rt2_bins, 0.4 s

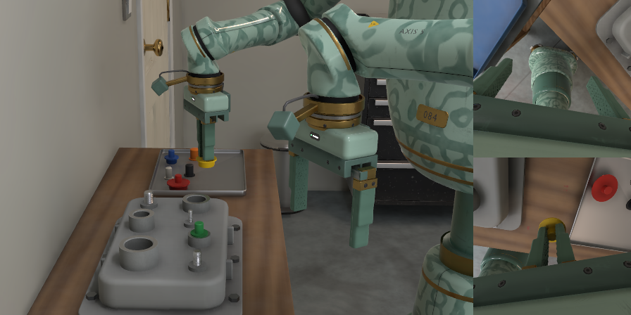R 310 -400 115, -1 0 -100, -9 -100 0, 12. L 397 91 190, 0 0 -100, 0 -100 0, 110. Base. Camera 868 689 525, -47 -82 -33, -87 49 1

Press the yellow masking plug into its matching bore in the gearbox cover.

0 169 185 138 127 129 128 255 128 128 128 128 128 128 0 128 128 128
